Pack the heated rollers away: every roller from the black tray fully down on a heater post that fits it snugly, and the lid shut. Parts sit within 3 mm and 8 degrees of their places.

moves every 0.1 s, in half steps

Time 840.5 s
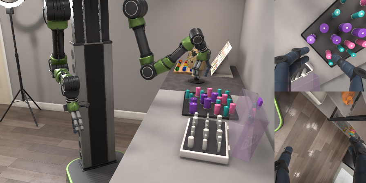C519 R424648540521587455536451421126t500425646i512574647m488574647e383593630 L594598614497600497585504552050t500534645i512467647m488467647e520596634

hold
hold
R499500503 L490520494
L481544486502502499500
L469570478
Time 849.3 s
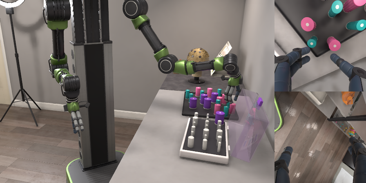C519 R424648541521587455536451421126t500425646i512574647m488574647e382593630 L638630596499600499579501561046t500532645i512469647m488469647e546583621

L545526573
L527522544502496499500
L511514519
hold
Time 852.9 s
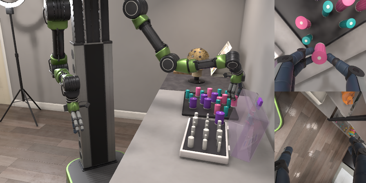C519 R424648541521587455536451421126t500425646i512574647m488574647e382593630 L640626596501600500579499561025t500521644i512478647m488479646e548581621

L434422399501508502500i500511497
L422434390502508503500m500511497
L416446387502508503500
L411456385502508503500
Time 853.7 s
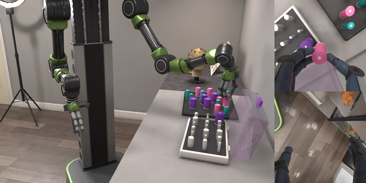C519 R424648541521587455536451421126t500425646i512574647m488574647e382593630 L614610557499600502584500554025t500521644i512478646m488479647e540580605

L424506380497508499500
L433518393497508499500
L445528409496508497500
L460536437
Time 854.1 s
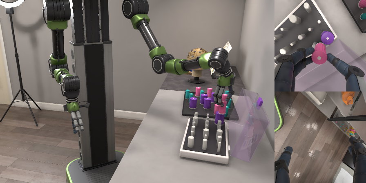C519 R424648540521587455536451421126t500425646i512574647m488574647e382593630 L604613542500600501586500550025t500521644i512478646m488479647e536577597

L476538465497504499500
L489528485
hold
hold
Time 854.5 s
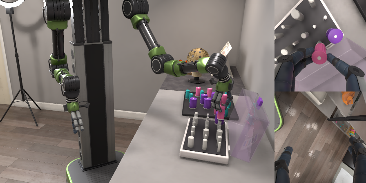C519 R424648541521587455536451421126t500425646i512574647m488574647e382593630 L602618537500600500587500549025t500521644i512478646m488479647e534577596

hold
hold
L497504502
L496510500
L495516498
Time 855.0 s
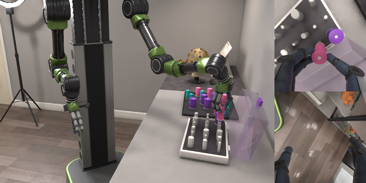C519 R424648541521587455536451421126t500425646i512574647m488574647e382593630 L601619537500600500587500549025t500521644i512478646m488479647e534578596

L496518500
L498524501498500501500
L499530503
L502542503497500504500
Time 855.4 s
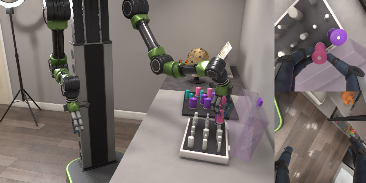C519 R424648541521587455536451421126t500425646i512574647m488574647e382593630 L601623537499600500587501549025t500521644i512478646m488479647e534578597

L502552503496500505500
L502552503
L499542503
L498526501
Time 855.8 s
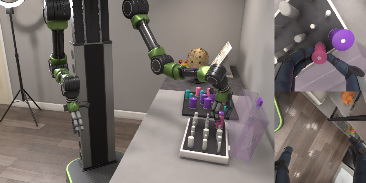C519 R424648541521587455536451421126t500425646i512574647m488574647e382593630 L601631537497600498587503549025t500521644i512478646m488479647e534578597

hold
L498502501
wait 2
Lt500495499i500506499m500505499
L498498501t500501500i500501500m500501500
L498496501t500501500i500499500m500499500
L499490503t500502500i500497500m500497500
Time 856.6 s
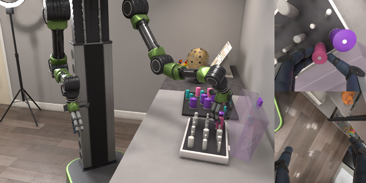C519 R424649541521587455536451421126t500425646i512574647m488574647e382593630 L601632537497600498587503549028t500523645i512478647m488479647e534579598

L499474503t500503500i500496500m500496500
L499456507t500505500i500495500m500494500
L504448532499496498500
L509452566497494495500
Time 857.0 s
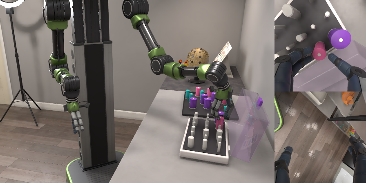C519 R424648541521587455536451421126t500425646i512574647m488574647e382593630 L602628537497600498587503549036t500527645i512473647m488474647e534579598

L517468605496490493500
L522484630495488491500
L528498645494486490500t500500501
L530506648494484490500
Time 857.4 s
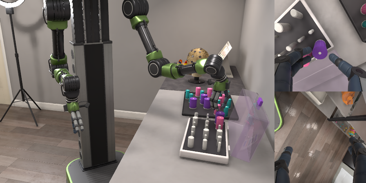C519 R424648541521587455536451421126t500425646i512574647m488574647e382593630 L605623553501600495585501553040t500529645i512472647m488472647e531587610

L531514650494482490500
L533518649492482491500
L533524649492484491500
L534526646491484491500
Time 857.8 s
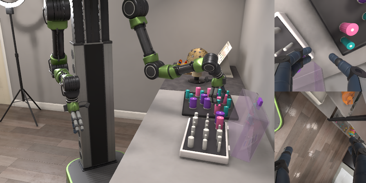C519 R424648541521587455536451421126t500425646i512574647m488574647e382593630 L611626579508599491579499562040t500529646i512472647m488472647e526593623

L534528639491486491500
L531528625491486491500
L523526590492488493500
L514522554494490494500
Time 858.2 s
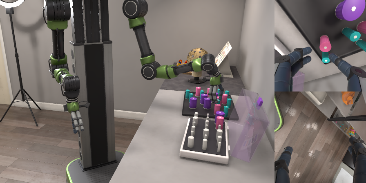C519 R424648541521587455536451421126t500425646i512574647m488574647e382593630 L617631600513598486574500568040t500529646i512472647m488472647e521596632

L505514525
hold
hold
hold
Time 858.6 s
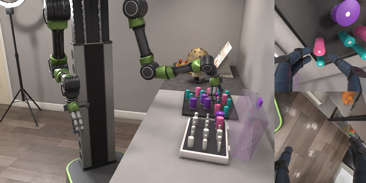C519 R424648541521587455536451421126t500425646i512574647m488574647e382593630 L617633602515598485572500569040t500529646i512472647m488472647e520596634

hold
L502514499
L503530496
L503544494
L503546494498500501500
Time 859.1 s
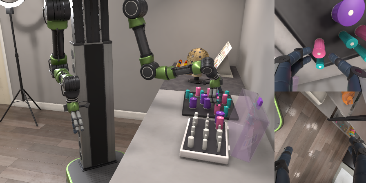C519 R424648541521587455536451421126t500425646i512574647m488574647e382593630 L618635602515598486572499570040t500529646i512472647m488472647e520596634

L503534496
L501518497
hold
hold
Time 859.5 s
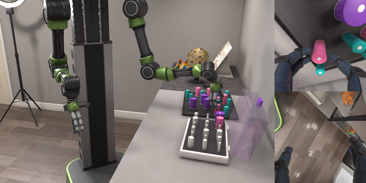C519 R424648541521587455536451421126t500425646i512574647m488574647e382593630 L619641601514598485572500570040t500529646i512472647m488472647e520596634

hold
Lt500495500i500505500m500505500
L498500501t500494500m500506500
L498502501t500494500i500506500m500506500
L498500501t500494500i500506500m500506500
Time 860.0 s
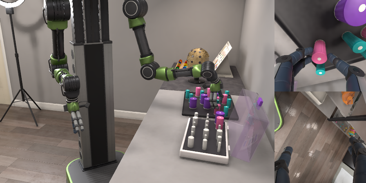C519 R424648541521587455536451421126t500425646i512574647m488574647e382593630 L619641601514598485572500570031t500524646i512476647m488476647e520596634

L498488501t500497500i500506500m500506500
L496472497500502500500t500497499i500502499m500502499
L493452479500504500500t500492497i500505498m500505498
L487436452500508500500t500486495i500508497m500508497
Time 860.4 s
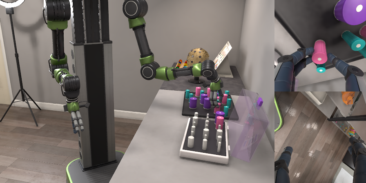C519 R424648541521587455536451421126t500425646i512574647m488574647e382593630 L618638600514598485572500569027t500522646i512478647m488479647e520596633

L480424424500510500500t500486495i500511497m500510497
L476418404500512500500m500511496
L470418389500514500500
L468418378500516500500
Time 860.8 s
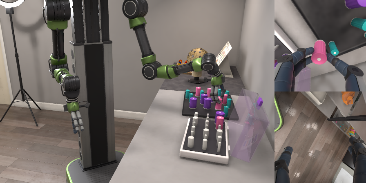C519 R424648541521587455536451421126t500425646i512574647m488574647e382593630 L616628589514598484576500565025t500521645i512478647m488479647e524594628

L465424373500516500500
L463430369500516500500
L460442367498516501500
L457454361498516501500
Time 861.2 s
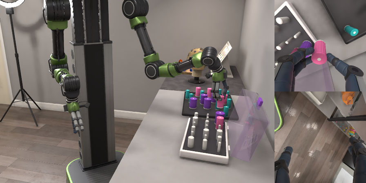C519 R424648541521587455536451421126t500425646i512574647m488574647e382593630 L610615566512598484582499558025t500521645i512478647m488479646e527591618

L456468360498516501500
L455480358500516500500
L454490356500516500500
L452496357498518501500
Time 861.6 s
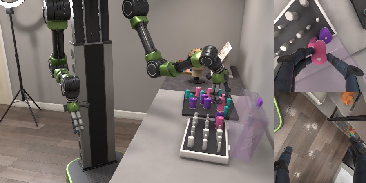C519 R424648541521587455536451421126t500425646i512574647m488574647e382593630 L603611543511598483586500550025t500521645i512478647m488479646e529586606

L452502357498518501500
L452506357498518501500
L454512356497516499500
L456516360497516499500
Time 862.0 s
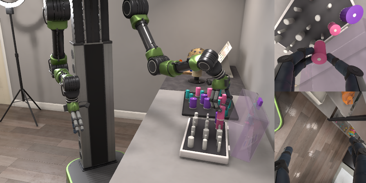C519 R424648541521587455536451421126t500425646i512574647m488574647e382593630 L595612520508598482591500542025t500521645i512478647m488479646e530578594

L457520370497514499500
L463522388497514499500
L474524421499512498500
L485524453
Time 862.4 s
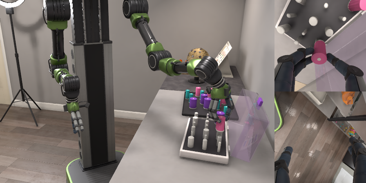C519 R424649540521587455536451421126t500425646i512574647m488574647e382593630 L589616501507598481594500534025t500521645i512478647m488479646e529569582

hold
L497508495
L498502501498502501500
hold
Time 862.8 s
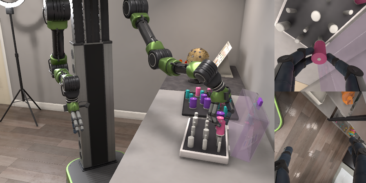C519 R424648541521587455536451421126t500425646i512574647m488574647e382593630 L589618498507598480594500533025t500521645i512478647m488479646e529567581

hold
hold
L499500503
L501504502
L501510502i500512496m500510497
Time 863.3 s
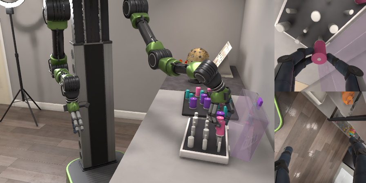C519 R424648541521587455536451421126t500425646i512574647m488574647e382593630 L589619498507598480595500532025t500521645i512478647m488479646e529567581

L501512502
L499514503
L498514501
L498514501
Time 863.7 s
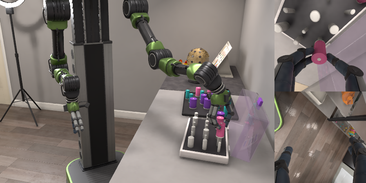C519 R424648541521587455536451421126t500425646i512574647m488574647e382593630 L589621498507598480595500532025t500521645i512478647m488479646e529567581

L498514501
L499514503
L499514503
L499514503
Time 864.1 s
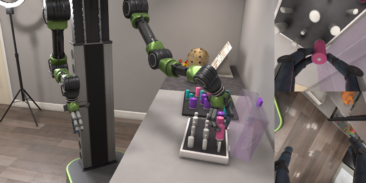C519 R424648541521587455536451421126t500425646i512574647m488574647e382593630 L589624498507598480595500532025t500521645i512478647m488479646e529567581

L499512503
L498512501
L498512501
L498514501
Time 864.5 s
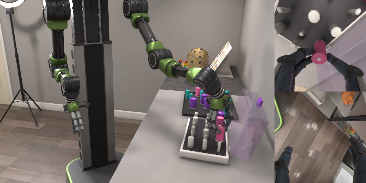C519 R424648541521587455536451421126t500425646i512574647m488574647e382593630 L589626498507598480595500532025t500521645i512478647m488479646e529567581

L499514503
L499514503
L499514503
L499514503
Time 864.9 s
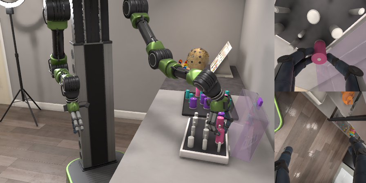C519 R424648541521587455536451421126t500425646i512574647m488574647e382593630 L589629498507598480595500532025t500521645i512478647m488479646e530567581

L499514503
L499512503
L498512501
L498512501
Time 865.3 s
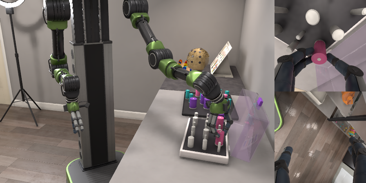C519 R424648541521587455536451421126t500425646i512574647m488574647e382593630 L589631498507598480595500532025t500521645i512478647m488479646e530567580

hold
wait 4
L499500503
hold
hold
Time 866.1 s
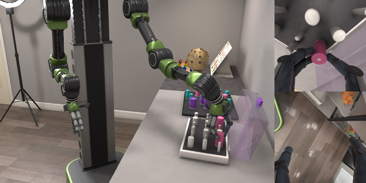C519 R424648541521587455536451421126t500425646i512574647m488574647e382593630 L589632498507598480595500532025t500521645i512478646m488479646e530566580

Lt500494498i500506498m500505498
L499498503t500501500i500501500m500501500
L499494503t500501500i500499500m500499500
L499490503t500502500i500497500m500497500
L499478503t500503500i500496500m500496500
L501466506500498500500
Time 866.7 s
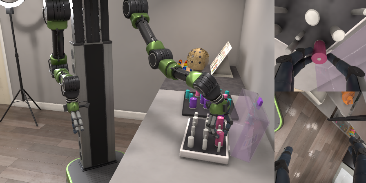C519 R424649540521587455536451421126t500425646i512574647m488574647e382593630 L589632498507598480595500532030t500523645i512476647m488477647e530567580

L507458533501496502500t500502500
L517458566502494503500t500502500i500500499
L528466603505490504500i500501500
L536474626506488503500
